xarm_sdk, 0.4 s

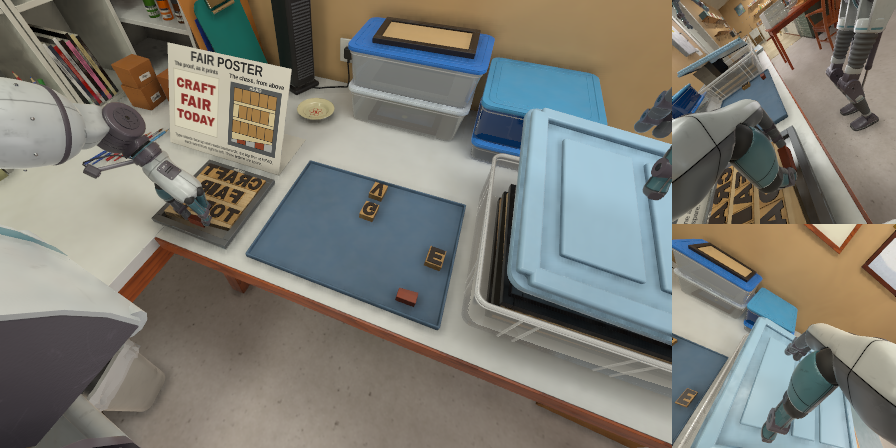R 651 -168 1199, 0 0 -100, 100 0 0, 119, tips 21 -14 152, 30 130 154, 6 130 155. L 410 590 846, 0 -4 -100, -14 99 -4, 23, tips 22 -27 153, 22 -87 155, 9 -55 79. Camera 164 37 1465, 52 30 -80, 50 -87 0
right.set_servo_cartesian([651.3, -167.9, 1198.7, -179.9, -0.2, 90.0])
right.set_gripper_position(850)
right.move_thumb(21.3, -13.6, 151.9)
right.move_index(29.9, 129.6, 153.6)
right.move_middle(5.8, 130.3, 154.5)
left.set_servo_cartesian([410.5, 590.2, 846.3, -177.8, -0.4, -172.0])
left.set_gripper_position(165)
left.move_thumb(22.1, -27.5, 152.9)
left.move_index(22.3, -86.7, 154.6)
left.move_middle(9.1, -55.3, 78.7)

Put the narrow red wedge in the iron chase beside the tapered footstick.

right.set_servo_cartesian([651.4, -168.0, 1198.6, -179.9, -0.2, 90.0])
right.move_thumb(21.2, -13.5, 151.9)
right.move_index(30.0, 129.5, 153.6)
right.move_middle(5.7, 130.2, 154.5)
left.set_servo_cartesian([410.0, 592.2, 823.6, -177.3, 0.3, -172.0])
left.set_gripper_position(55)
left.move_thumb(22.8, -39.2, 150.8)
left.move_index(23.5, -75.6, 152.5)
left.move_middle(9.1, -55.4, 78.7)
